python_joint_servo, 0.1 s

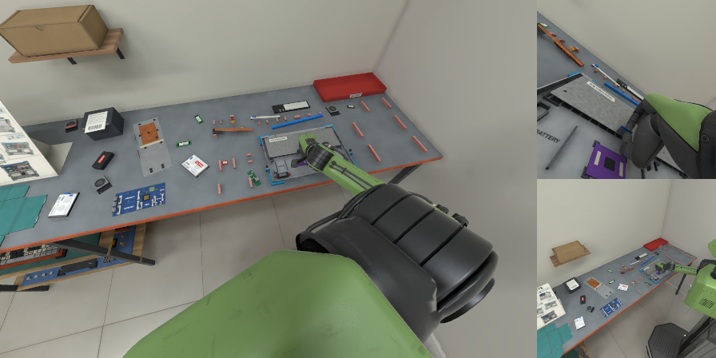R joints -15 46 112 -55 55, 460 -423 13, 24 -18 -95, 86 -41 29, 0, tips 17 41 107, 19 53 109, 7 45 63, -10 44 56. Torso joints 682. Base. Camera 108 -37 622, 44 -27 -86, -53 -85 0
arm.servo_j([-0.261, 0.799, 1.948, -0.955, 0.953])
arm.gripper.move(0.000)
arm.move_thumb(0.017, 0.041, 0.107)
arm.move_index(0.019, 0.053, 0.109)
arm.move_middle(0.007, 0.045, 0.063)
arm.move_ring(-0.010, 0.044, 0.056)
torso.move(0.682)
base.move(0.000, 0.000, 0.000)

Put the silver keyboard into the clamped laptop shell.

arm.servo_j([-0.262, 0.798, 1.946, -0.950, 0.953])
arm.move_thumb(0.021, 0.059, 0.097)
arm.move_index(0.025, 0.032, 0.087)
arm.move_middle(0.007, 0.045, 0.064)
arm.move_ring(-0.010, 0.043, 0.057)
